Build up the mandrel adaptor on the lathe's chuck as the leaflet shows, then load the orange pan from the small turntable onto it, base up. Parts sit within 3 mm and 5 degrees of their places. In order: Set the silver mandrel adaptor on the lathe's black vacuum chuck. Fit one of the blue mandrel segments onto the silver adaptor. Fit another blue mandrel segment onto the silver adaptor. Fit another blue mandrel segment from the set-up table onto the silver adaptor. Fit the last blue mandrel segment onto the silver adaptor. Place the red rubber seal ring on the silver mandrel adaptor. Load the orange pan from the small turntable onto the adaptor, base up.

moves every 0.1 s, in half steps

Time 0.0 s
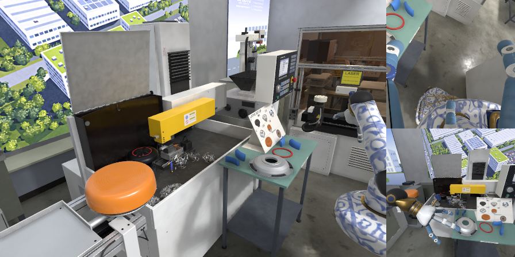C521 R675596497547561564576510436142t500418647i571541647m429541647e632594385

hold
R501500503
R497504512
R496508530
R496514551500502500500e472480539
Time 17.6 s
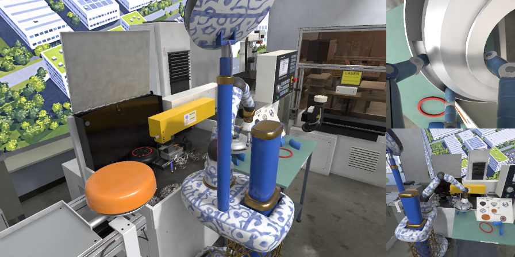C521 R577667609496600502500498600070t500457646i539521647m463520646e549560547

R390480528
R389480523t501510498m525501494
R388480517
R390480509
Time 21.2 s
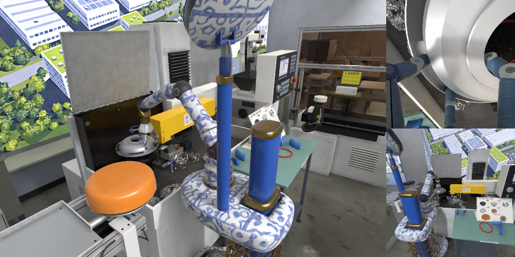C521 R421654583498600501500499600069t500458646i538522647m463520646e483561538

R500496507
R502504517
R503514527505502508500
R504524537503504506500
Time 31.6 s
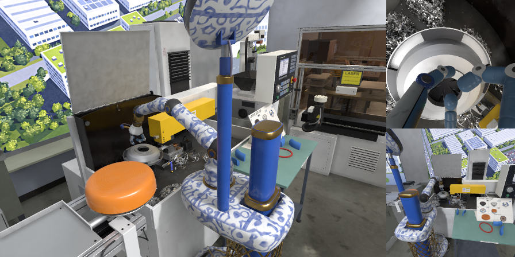C521 R390665612469594516544500590009t500500646i517509609m484510608e469586550

R488528505
R498524503
R500516500501500503500
R501508498
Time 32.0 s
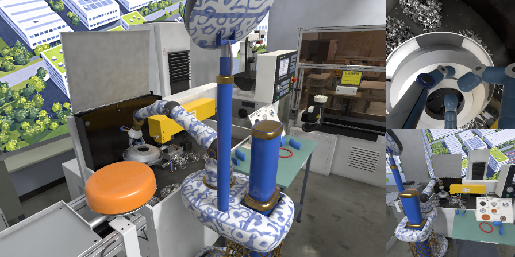C521 R388670612467593517545500589009t500500646i517509609m484510608e468589551

hold
hold
R499502502
R497504501
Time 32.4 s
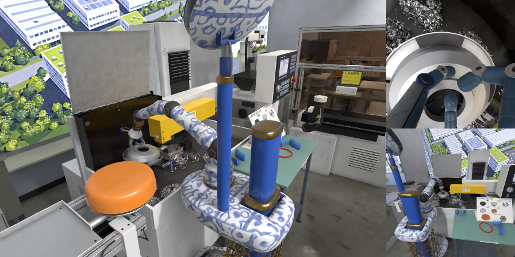C521 R388671613466593517546500589009t500500646i517509609m484510608e468589551

R497508501
R496508500
R496508500
R496508500
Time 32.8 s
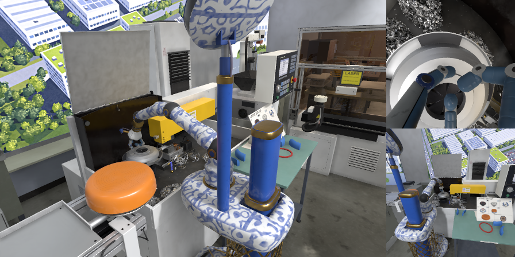C521 R387672613466593517546500589010t500500646i517509609m484510608e467591551

R497508501
R497508501
R496508500
R496508500
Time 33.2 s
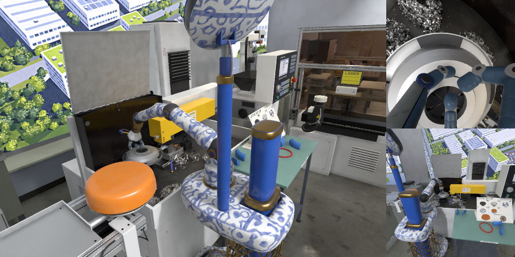C521 R386674613466593517546500589010t500500646i517509609m484510608e466592551

R496508500
R497506501
R496506500
R496508500
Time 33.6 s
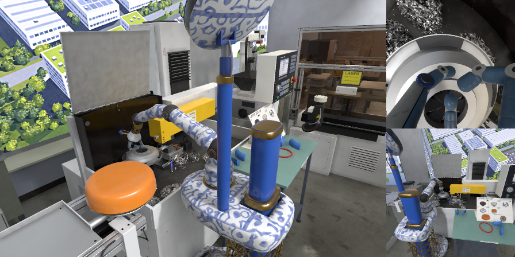C521 R385676613466593517546500589010t500500646i517509609m484510608e466594552

R496508500
R497510501t500499501
R497512501
R496516500
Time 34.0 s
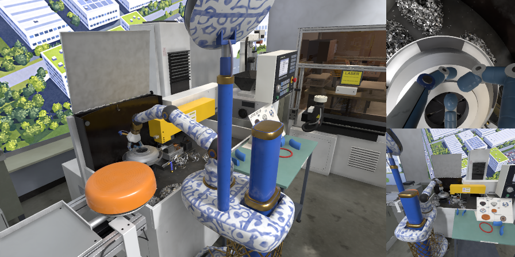C521 R385676612466592517546500589012t500503645i517509609m484510608e465595551

R496516502t500496503
R501500503
R503500502t500493505
Rt500493504
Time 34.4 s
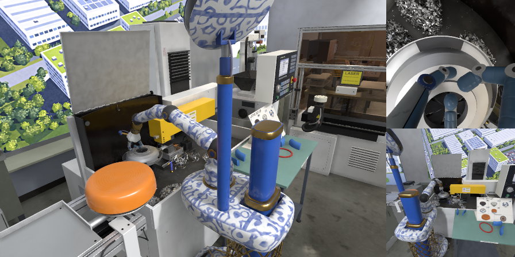C521 R385676613466593517546500589011t500502646i517509609m484510608e465595551

hold
Rt500494503
Rt500493503
R501506498
R504502498
R504494498
R506484497t500494503
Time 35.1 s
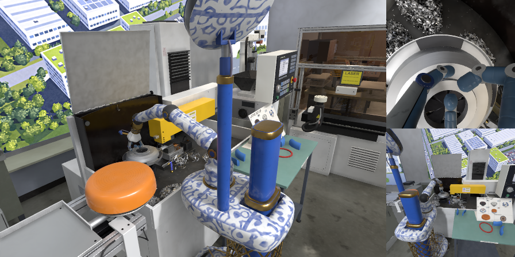C521 R385675613466593517546500589011t500497648i517509609m484510608e466594551

R514476496499500497500t500498501
R525474496499502495500t500503499
R537478496495502492500t500505498
R549486496493504489500
